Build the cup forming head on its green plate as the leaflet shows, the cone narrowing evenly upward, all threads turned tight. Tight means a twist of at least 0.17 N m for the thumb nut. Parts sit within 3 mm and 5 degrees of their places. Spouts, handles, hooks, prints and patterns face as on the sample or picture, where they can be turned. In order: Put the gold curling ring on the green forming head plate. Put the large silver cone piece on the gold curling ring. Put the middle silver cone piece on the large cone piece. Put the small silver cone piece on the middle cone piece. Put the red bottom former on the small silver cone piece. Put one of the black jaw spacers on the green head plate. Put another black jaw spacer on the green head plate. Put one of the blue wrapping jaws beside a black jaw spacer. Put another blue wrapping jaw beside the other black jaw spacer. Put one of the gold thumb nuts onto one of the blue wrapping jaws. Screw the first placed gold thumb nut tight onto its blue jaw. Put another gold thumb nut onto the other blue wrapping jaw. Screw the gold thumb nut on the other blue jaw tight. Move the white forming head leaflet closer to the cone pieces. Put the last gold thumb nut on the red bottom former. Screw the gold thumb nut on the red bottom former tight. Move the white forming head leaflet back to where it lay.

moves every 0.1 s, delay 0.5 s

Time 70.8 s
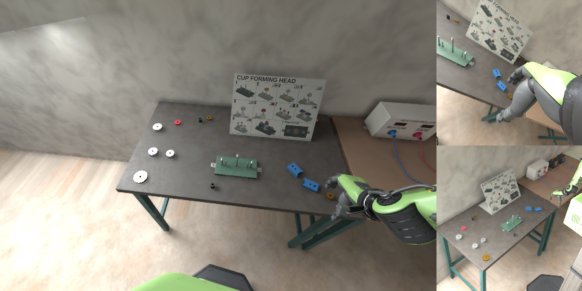C552 R583633303500600502524498597076t515501624i524591626m506593625r490540566e613523259

R504506492507499500500t500497500m500501500
R500507493508499500500m500501500
R497507495508499499500
R494507497508500499500
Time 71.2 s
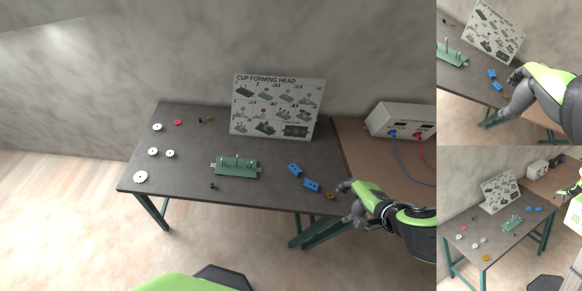C552 R589633299500599510524490597068t515506625i524589626m506590625r490540566e625538234

R491507499508500499500
R488507502509500499500
R485507504509500499500
R483506507509500499500
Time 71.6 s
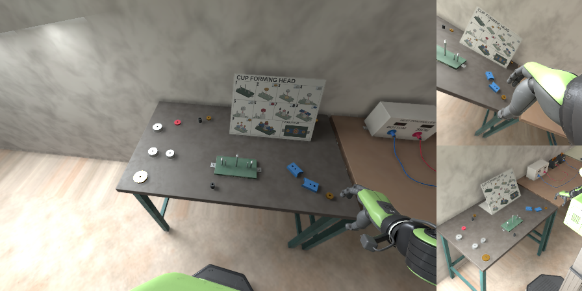C552 R590636297499598521523480595071t515504625i524590626m506590625r490540567e625562209

R481504509509500499500
R481502511508501498500
R481500512508501498500
R484499510506501499500
